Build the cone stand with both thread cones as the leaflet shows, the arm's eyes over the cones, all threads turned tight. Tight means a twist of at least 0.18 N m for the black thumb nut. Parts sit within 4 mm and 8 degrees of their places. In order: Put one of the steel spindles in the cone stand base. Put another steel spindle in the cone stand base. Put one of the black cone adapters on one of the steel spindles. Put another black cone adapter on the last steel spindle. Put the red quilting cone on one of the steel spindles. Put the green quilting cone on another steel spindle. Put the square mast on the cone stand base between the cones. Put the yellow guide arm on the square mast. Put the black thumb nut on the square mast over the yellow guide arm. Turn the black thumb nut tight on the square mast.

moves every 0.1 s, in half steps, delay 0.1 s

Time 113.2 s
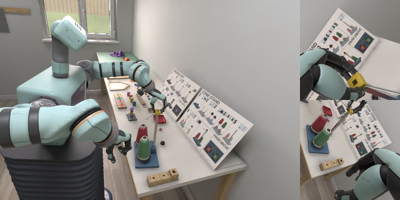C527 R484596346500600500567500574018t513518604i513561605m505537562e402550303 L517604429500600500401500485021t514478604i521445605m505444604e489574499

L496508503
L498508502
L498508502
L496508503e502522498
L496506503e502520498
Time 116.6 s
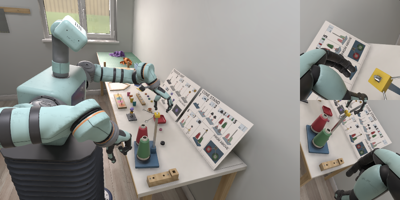C527 R484596346500600500567500574018t513518604i513561605m505537562e402550303 L523607438500600500402500518042t513488605i520434606m505434605e487592507

L517534532502534500500
L520536533502534500500
L522540535500536498500
L520548533500536498500
L517566532500532500500e467564508
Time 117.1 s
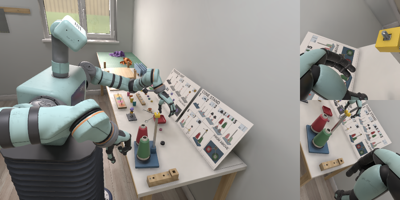C527 R484596346500600500567500574018t513518604i513561605m505537562e402550303 L530619448500600500415500553042t513488605i520434606m505434605e478613515

L517582528500528500500
L511592518500520500500
L504596512500512498500
L501596506
L499590504
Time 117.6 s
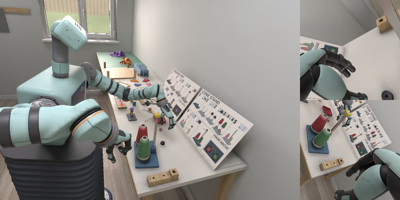C527 R484596346500600500567500574018t513518604i513561605m505537562e401550303 L533646452500600499425500566042t513488605i520434606m505434605e468630515

L498574502e471538487
L498552500500500500500e480528487
L496524501
hold
hold
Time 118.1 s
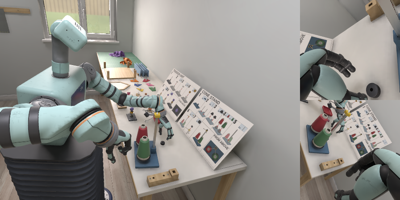C527 R484596346500600500567500574018t513518604i513561605m505537562e402550303 L533658452500600499425500566042t513488605i520434606m505434605e463636513

L498500502t500499500m500501500
L494514501
L492530501502500500500
L494540501
L494544501
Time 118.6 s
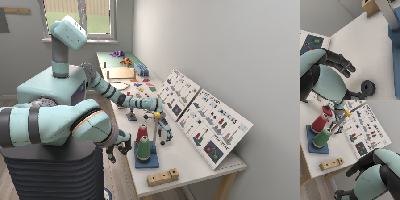C527 R484596346500600500567500574018t513518604i513561605m505537562e402550303 L532663452500600500425500566041t513487605i520434606m505434605e461637513

L496532501
L498520502
hold
hold
hold
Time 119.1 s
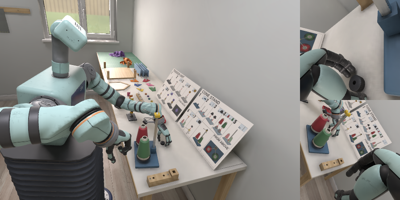C527 R484596346500600500567500574018t513518604i513561605m505537562e402550303 L532670452500600500425500566040t513487605i520434606m505434605e459640512

Lt500494500i500505500m500505500
L498498500
Li500506500m500505500
Lt500495500i500506500m500506500
Lt500495500i500506500m500505500
Lt500495500i500506500m500506500
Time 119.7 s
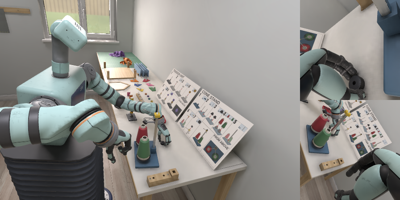C527 R484596346500600500567500574018t513518604i513561605m505537562e402550303 L532670452500600500425500566024t513480605i520443606m505443606e459640512

Lt500494500i500506500m500506500
Lt500498499i500502499m500501499
Lt500493498i500503499m500502498
Lt501489497i499504499m500504498
L498490502t501489497
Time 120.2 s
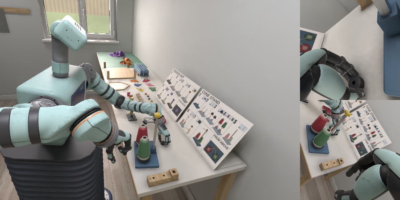C527 R484596346500600500567500574018t513518604i513561605m505537562e402550303 L532670452500600500425500566021t513478605i520445606m505445605e459640512

L498480502i499506498m500505498
L498460502m500506498
L498432500
L498412500
L498402502
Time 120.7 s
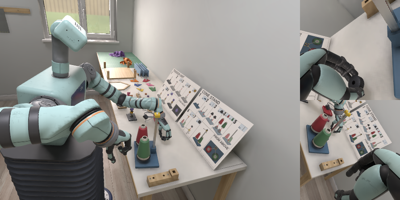C527 R484596346500600500567500574018t513518604i513561605m505537562e402550303 L532656452500600500425500566019t513478604i520446605m506445605e463635514

L498396502
L498394500e539450504
L496392501e539446502
L496392501e539438504
L496394499500492500500e539432502
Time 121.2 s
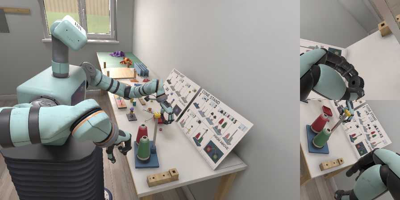C527 R484596346500600500567500574018t513518604i513561605m505537562e402550303 L532630452500600501425500566019t513478604i520446605m506445605e472624516

L493396493500484500500e536428500
L490412489498476500500e532432497
L487438486498468500500e523444494
L487462484500466500500e519456491
L487478484500466500500e514464489
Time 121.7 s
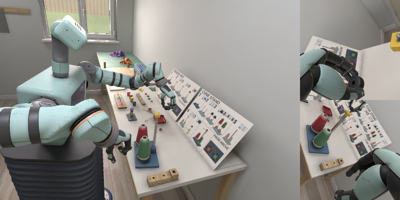C527 R484596346500600500567500574018t513518604i513561605m505537562e401550303 L529608448500600500411500545019t513478604i520446605m506445605e482603515

L485486484498464500500e514468487
L485488484498464500500
L487490484500464500500
L485488482500464500500
L485488482500464500500
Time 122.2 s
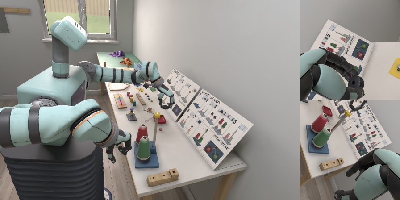C527 R484596346500600500567500574018t513518604i513561605m505537562e402550303 L526605443500600500401500512019t513478604i520446605m506445605e485592512

L485488482498466500500
L487488484498466500500
L487488484500464500500
L485488484500464500500e507444466
L485488482498464500500e502440465
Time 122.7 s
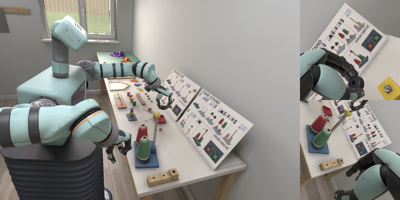C527 R484596346500600500567500574018t513518604i513561605m505537562e402550303 L523603438500600500402500481019t513478604i520446605m506445605e488579506

L487488484498464500500e498426462
L485486484500464500500e491418461
L485488484500466500500e488424455
L487486484500466500500e484430452
L487486484500464500500e481436448
